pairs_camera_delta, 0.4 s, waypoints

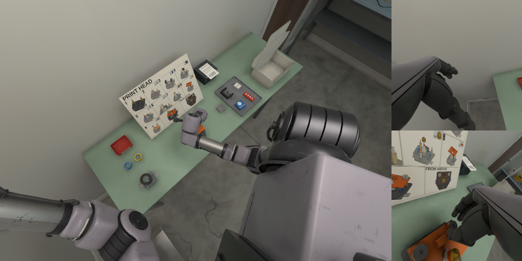R 3 -54 910, 1 39 92, 33 -87 36, 26, tips 16 27 124, 22 68 126, 5 68 126, -11 40 65, -27 38 58. L -465 162 382, 0 38 93, 92 37 -15, 96, tips 15 12 123, 26 -105 124, 5 -106 125, -16 -106 122, -40 -102 103. Base. Head -66 68. Camera 1764, 0 -38 -93

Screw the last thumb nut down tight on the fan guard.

R: position x=+1 y=+1 z=+0 rotation rx=+0.1 ry=-18.1 rz=-43.4 grip=+2 thumb thumb_x=-2 thumb_y=-1 thumb_z=+0 index index_x=+0 index_y=+0 index_z=+0 middle middle_x=+0 middle_y=-1 middle_z=+0 ring ring_x=+0 ring_y=+0 ring_z=+1 little little_x=+0 little_y=+0 little_z=+1 | L: position x=+0 y=+0 z=+0 rotation rx=+0.0 ry=-0.1 rz=+0.0 | base forward=+0 left=+0 turn_left=+0.0
